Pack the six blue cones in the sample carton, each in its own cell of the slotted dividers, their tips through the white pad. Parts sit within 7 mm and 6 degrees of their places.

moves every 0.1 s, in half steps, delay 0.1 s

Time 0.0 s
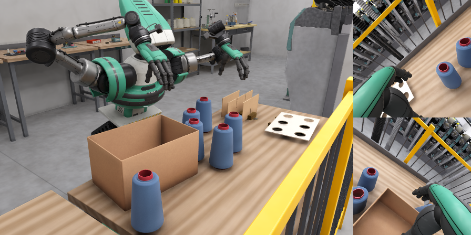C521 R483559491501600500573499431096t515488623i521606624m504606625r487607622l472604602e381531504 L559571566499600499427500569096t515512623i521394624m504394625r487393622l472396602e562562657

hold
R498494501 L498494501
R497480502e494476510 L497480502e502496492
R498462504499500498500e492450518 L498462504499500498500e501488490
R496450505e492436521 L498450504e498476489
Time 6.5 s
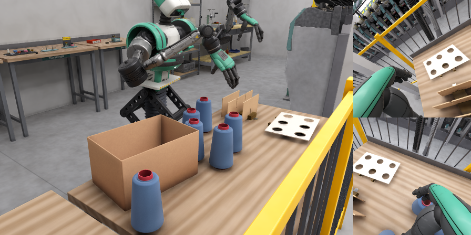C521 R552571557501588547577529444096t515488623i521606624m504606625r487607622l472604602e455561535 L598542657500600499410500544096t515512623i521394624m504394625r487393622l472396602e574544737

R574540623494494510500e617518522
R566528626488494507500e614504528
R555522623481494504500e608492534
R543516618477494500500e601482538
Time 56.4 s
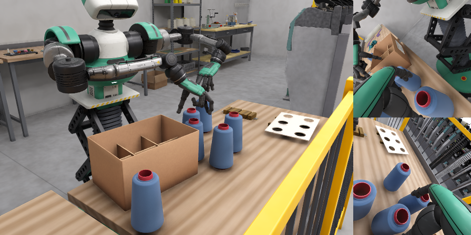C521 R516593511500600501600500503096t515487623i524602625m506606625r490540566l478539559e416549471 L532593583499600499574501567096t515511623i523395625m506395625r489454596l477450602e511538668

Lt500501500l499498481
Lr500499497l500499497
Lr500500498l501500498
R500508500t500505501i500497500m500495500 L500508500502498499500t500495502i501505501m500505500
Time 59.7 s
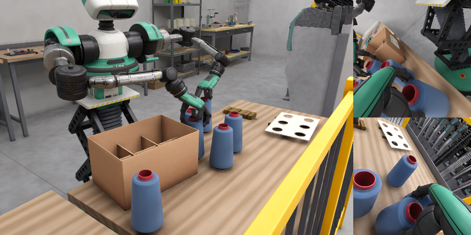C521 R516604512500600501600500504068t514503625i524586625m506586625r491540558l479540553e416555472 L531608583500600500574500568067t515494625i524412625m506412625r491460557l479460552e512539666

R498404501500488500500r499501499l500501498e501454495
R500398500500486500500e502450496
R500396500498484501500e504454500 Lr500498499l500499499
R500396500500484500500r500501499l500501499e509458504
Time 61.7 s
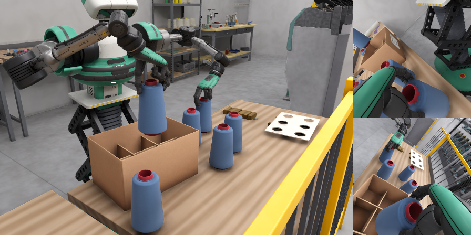C521 R479558467500600500581500559068t515503625i524586625m506586625r490542556l478542551e386543463 L531608583500600500574500568067t515494625i524412625m506412625r490457556l478458550e512539666

hold
hold
hold
R504510502
R507522505
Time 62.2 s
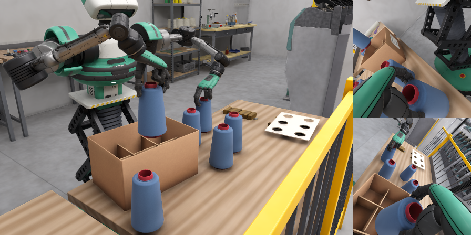C521 R479559467500600500580500559068t515503625i524586625m506586625r490542556l478542551e386544463 L531608583500600500574500568067t515494625i524412625m506412625r490457556l478458550e512539666

R507536505e491510501
R504546502499500498500
R502556496
R504560495
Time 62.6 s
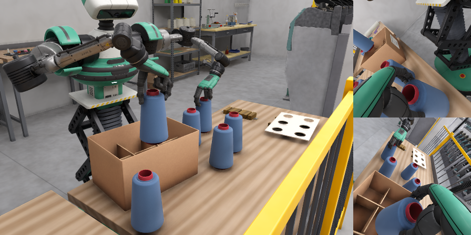C521 R480567468500600500580500559068t515503625i524586625m506586625r490542556l478542551e385546463 L531608583500600500574500568067t515494625i524412625m506412625r490457556l478458550e512539666

R502556496
R502548499
R502540499
R500540500
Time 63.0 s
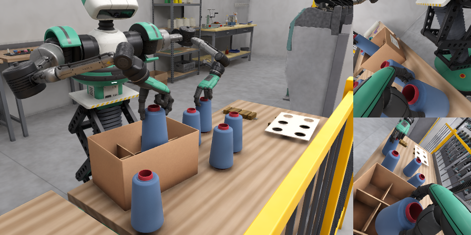C521 R481579467500600500580500559068t515503625i524586625m506586625r490542556l478542551e383551463 L531608583500600500574500568067t515494625i524412625m506412625r490457556l478458550e512539666

R498548501t503526499i498485499r500501500
R498560501e492516502
R498570501e495518503
R498572501e496522505
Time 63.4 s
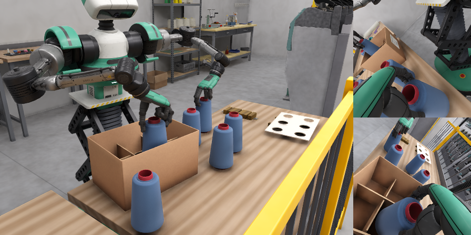C521 R481591467500600500580500559068t516503625i524586625m506586625r490543556l478542550e382555464 L531608583500600500574500568067t515494625i524412625m506412625r490457556l478458550e512539666

R499560503
R499544503
R500528500t501527498m500489499
R500520500
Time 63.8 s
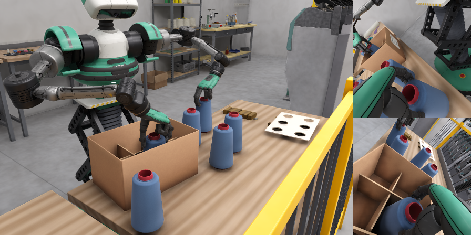C521 R480604467500600500580500559068t516503625i524586625m506586625r490543556l478542550e381559465 L531608583500600500574500568067t515494625i524412625m506412625r490457556l478458550e512539666

hold
R500502500 Lt503472497i498515500
hold
hold
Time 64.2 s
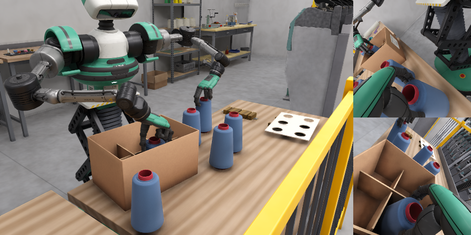C521 R481607467500600499580500559068t516503625i524586625m506586625r490543556l478542550e381560465 L531608583500600500574500568067t515494625i524412625m506412625r490457556l478458550e512539666

Rt500513500i499492500m500494499 L500478500
R500498500t501500500i500499500m500499500 L499452498
R500496500t500499500i500501500m500501500 L497424495
R500492500t500499500i500502500m500502500 L493404492503498501500
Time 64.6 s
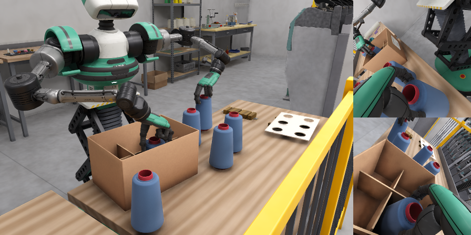C521 R481607467500600500580500559069t516502625i524586626m506586625r490543556l478542550e381560465 L531603583500600500574500568067t517494625i524412626m506412625r490457556l478458550e511539667

R498476501t500499500i500503500m500503500 L488396484
R498458501t500498500i500503500m500503500 L480398474500498500500t500472497m500513498
R500446500500504500500t499495500i500508500m500509500r500498503l500498503 L474402464
R501448497500512500500t499498500i500505500m500505500r500497504l500499503 L468410454500498500500
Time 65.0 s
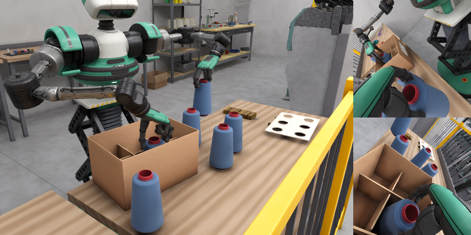C521 R480602467500600499581500559074t516500624i524589626m506589625r490543556l478542550e381559465 L529582579500600500573500569067t517494625i524412626m506412625r490457556l478458550e512538667

R499464491500522500500t499495500i500508500m500509500r500498506l501498506 L459422441501498502500
R498480485500530500500t500498500m500505500l500499503 L451432431501498502500
R498490476500536500500t500498500r500500503l501498503e480484498 L447444425
R498492469500536500500r500500502l500499503 L444456419498498501500
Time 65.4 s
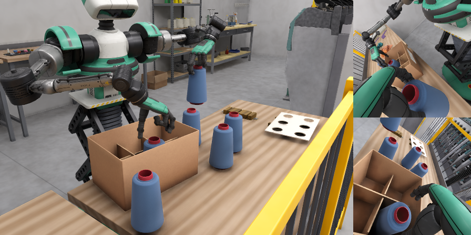C521 R480594465500600499589500546089t515494625i524598626m506598626r490540562l479540556e379556464 L520565567500600501572500569067t516494625i524412626m506412625r490457556l478458550e520539658

R496492458500534500500r500500502 L440468417498496501500e545496427
R496494449500534500500r500500502 L438478413
R496494438500536500500r500500502l500500502 L437486412
R495496429500536500500 L437494412
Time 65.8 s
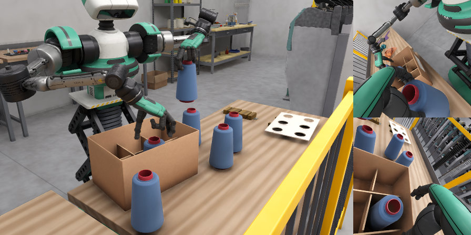C521 R480592456500600500598500521090t515494625i524599626m506599625r490540564l478539558e375554464 L507557549499600501571500571067t516494625i524412626m506412625r490457556l478458550e530538641

R495498420500534500500 L437496412498498501500
R495498412500534500500r500500501 L437496412e515486403
R496500405499534498500 L438498413499498498500e507482401
R495502404497532499500 L438498413e500484401
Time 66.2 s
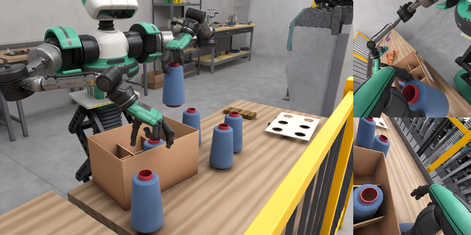C521 R479592439500600501600500494090t515494625i524599626m506599625r490540566l478539560e376553464 L493556530499600501570500571067t516494625i524412626m506412625r490457556l478458550e536537619

R494502411498528501500 L437498412498498501500e492486398
R495502424498524501500 L439500411e484486401
R497502446498516501500 L439502411497498499500t500472497e476484403
R497498471497510499500 L440502412e470486409
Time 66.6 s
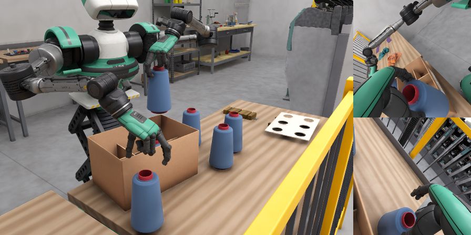C521 R478592419500600501596500473090t515494625i524599626m506599625r490540566l478539560e381552463 L480556511499600502570499572067t516494625i524412626m506412625r490457556l478458550e534533596

R498500489 L439506415e464486414
R499498498 L444510419498498501500
R501498502500500500500 L457516437
L473520458498496501500
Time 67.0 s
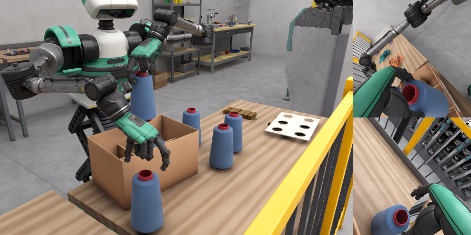C521 R477592415500600500595500469090t515494625i524599626m506599625r490540566l478539560e382551463 L466557492499600502569500572067t515494625i524412626m506412625r490457556l478458550e526530577

L491514480
L500504496
R499498503
hold
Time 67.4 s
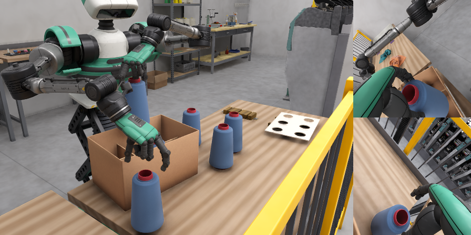C521 R478592415500600500595500468090t515494625i524599626m506599625r490540566l478539560e382551463 L462560486499600501568500573067t515494625i524412626m506412625r490457556l478458550e523531572

R497502499 L500502500
R498518501 L498512501
R497538502 L499526503497502499500
R497552502 L499542503
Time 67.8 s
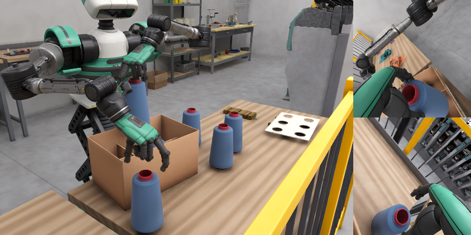C521 R477594415500600500595500468090t515494625i524599626m506599625r490540566l478539560e382552463 L462561486499600501568500574067t515494625i524412626m506412625r490457556l478458550e523531572

R498556501499500498500t500502500i500498500m500498500 L499552503e506516506
R501548502t500505500i500496500m500495500 L498558504
R498532501t500507500i500493500m500493500 L496556505
R500516500t500511500i500489500m500489500 L496550505
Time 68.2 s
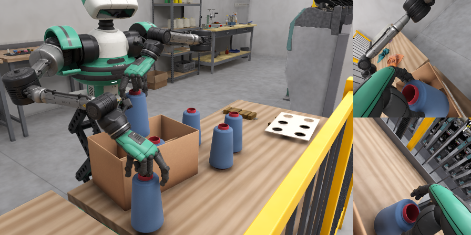C521 R477605416501600500595499468086t515496625i524597626m506597625r490540566l478539560e381556464 L462572487499600500568501573067t515494625i524412626m506412625r490457556l478458550e525536573

Rt500504500i500498500m500498500r500500499l501500499 L498542504
R501502502t499500500i500500499m500499500r499500500l501500500 L498536501
Rt500498500i500501500m500496500 L500538500
Ri500501500m500495500 L500550500
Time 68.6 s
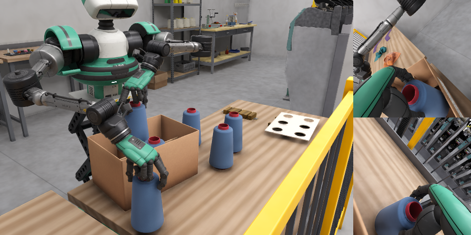C521 R477608415501600500595499468074t515502625i524591626m506591626r490540566l479539559e381557464 L461583487499600500568501573067t515494625i524412626m506412625r490457556l478458550e525541574

Rm500495500 L502560499e501522502
Rt500505500i500496500m500498499 L503570501
Rt500516500i499491500m500494499r501500497l500500498 L503568501
Rt501526499i499486500m500489498l501500497 L500554500
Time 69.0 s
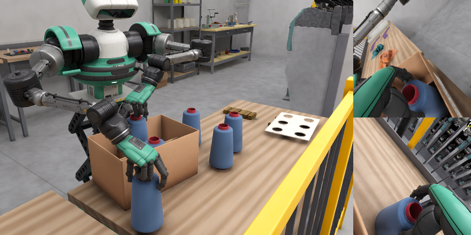C521 R477608415501600500595499469073t515501625i524591626m506587625r489540566l479539560e381557464 L461596487499600500568501573067t515494625i524412626m506412625r490457556l478458550e525546574

Rt501526499i499488500m500487498 L500538500
Rt501527498i499486500m500485498r500500497l501501497 L500526500
L498518501
Rr500500497l500500497 L498508501
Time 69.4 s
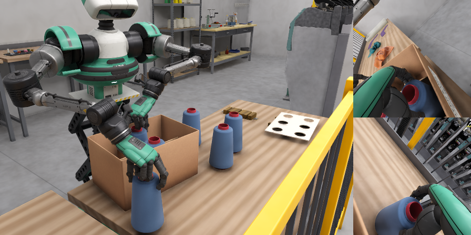C521 R477608415501600500595499468068t515505625i524588626m506587625r491540563l479539557e381557464 L462606487499600500568501573067t515494625i524412626m506412625r490457556l478458550e525551574

Ri499487499r500500497l500500498
hold
Rr500501497l500501498
hold
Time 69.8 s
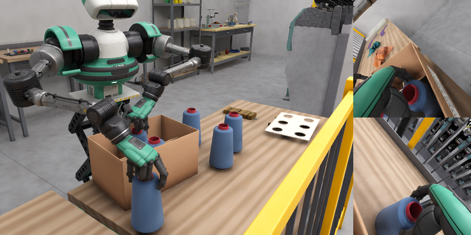C521 R477608415501600500595499468068t515504625i524587625m506587625r491540559l479540553e381557464 L461607487499600500568501573067t515494625i524412626m506412625r490457556l478458550e525552574

hold
Rr499501498l500501499
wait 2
R498478501 Lt501486500i499507500m500507500
R498456501500498500500t502527498r500502499l500501499 Lt499500500i500501500m500501500
R500428500500494500500e500470493 L498494501t500501500i500499500m500499500
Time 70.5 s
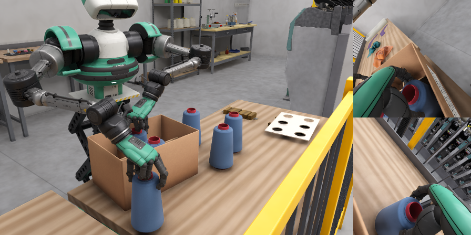C521 R477607416500600500595499469068t515504625i524587625m506587625r490542556l478541552e381557464 L461607487499600500568501573068t515495625i524412626m506412625r490457556l478458550e525552574

R501408502500492500500e503464494 L499490503t500501500i500498500m500498500
R501398502500492500500e507466496 L499474503t500501500i500497500m500497500
R499396503500490500500e510464497 L503454501500498500500t500502500i500497500m500497500
R495396507500488500500e510464497 L510442506502492499500t500507500i500493500m500493500r500500503l500501503e510466508
